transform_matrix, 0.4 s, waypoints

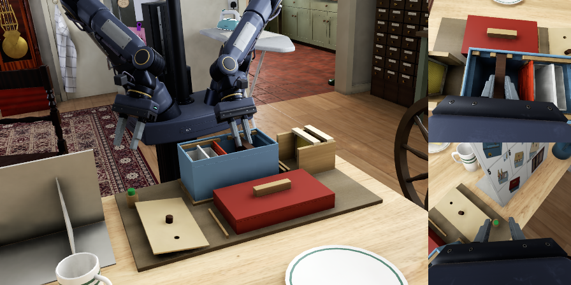R 492 -391 949, 26 -50 -83, -80 -59 10, 40. L 553 -72 890, 54 -7 -84, -14 -99 0, 21. Camera 1518 -647 1364, -83 41 -39, 47 88 -7
right matrix: 0.542 -0.798 0.261 0.492 -0.635 -0.593 -0.495 -0.391 0.550 0.103 -0.829 0.949; gripper: 0.040
left matrix: 0.828 -0.142 0.542 0.553 -0.121 -0.990 -0.074 -0.072 0.547 -0.004 -0.837 0.890; gripper: 0.021

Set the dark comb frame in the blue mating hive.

right matrix: 0.545 -0.795 0.266 0.492 -0.629 -0.598 -0.496 -0.391 0.553 0.103 -0.827 0.949; gripper: 0.039
left matrix: 0.825 -0.139 0.548 0.553 -0.118 -0.990 -0.074 -0.072 0.553 -0.004 -0.833 0.890; gripper: 0.033
